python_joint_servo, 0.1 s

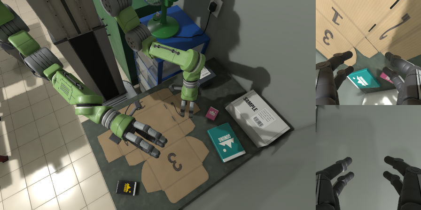R joints -18 -22 65 63 39 -23 -25, 667 37 343, 88 47 -2, 3 -1 100, 66, tips 18 -41 147, 18 41 147, -18 41 147, -18 -41 147. L joints 16 -6 39 79 49 -113 -23, 557 279 110, 36 -11 -93, -63 70 -33, 66, tips 18 41 147, 18 -41 147, -18 -41 147, -18 41 147. Torso joints 770. Base. Camera 726 -10 799, -35 23 -91, 51 86 2
right.servo_j([-0.308, -0.383, 1.133, 1.094, 0.680, -0.397, -0.433])
right.gripper.move(0.066)
right.move_thumb(0.018, -0.041, 0.147)
right.move_index(0.018, 0.041, 0.147)
right.move_middle(-0.018, 0.041, 0.147)
right.move_ring(-0.018, -0.041, 0.147)
left.servo_j([0.277, -0.110, 0.673, 1.381, 0.854, -1.969, -0.397])
left.gripper.move(0.066)
left.move_thumb(0.018, 0.041, 0.147)
left.move_index(0.018, -0.041, 0.147)
left.move_middle(-0.018, -0.041, 0.147)
left.move_ring(-0.018, 0.041, 0.147)
torso.move(0.770)
base.move(0.000, 0.000, 0.000)

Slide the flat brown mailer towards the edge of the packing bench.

right.servo_j([-0.299, -0.389, 1.174, 1.014, 0.556, -0.641, -0.507])
left.servo_j([0.275, -0.088, 0.618, 1.399, 0.828, -1.895, -0.629])
torso.move(0.771)
